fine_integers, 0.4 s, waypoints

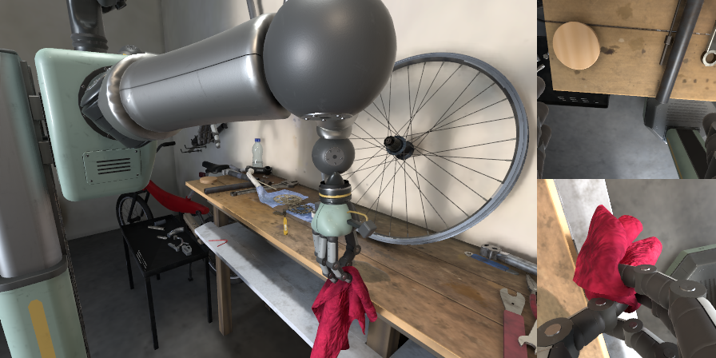R 375 -436 79, 3 -13 -99, -99 15 -5, 0, tips 0 -6 143, 23 -3 143, 0 12 149, -23 -16 138. L 521 449 214, 0 0 -100, 0 -100 0, 126, tips 0 76 145, 23 -74 147, 0 -74 147, -23 -74 147. Camera -23 -734 404, 57 77 -27, 80 -59 1
37486,-43564,7924,20030,-23311,1834,34,0,-593,14285,2303,-345,14291,0,1212,14929,-2303,-1565,13827,52075,44900,21431,-31399,27,-32,12610,0,7574,14486,2303,-7408,14653,0,-7408,14653,-2303,-7408,14653

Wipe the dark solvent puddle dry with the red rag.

43053,-44542,4046,20542,-23930,3354,0,0,1961,12552,2303,-1164,13836,0,-1486,13725,-2303,-1584,13818,52115,44909,21403,-31386,25,-22,12610,0,7576,14485,2303,-7410,14652,0,-7410,14652,-2303,-7410,14652
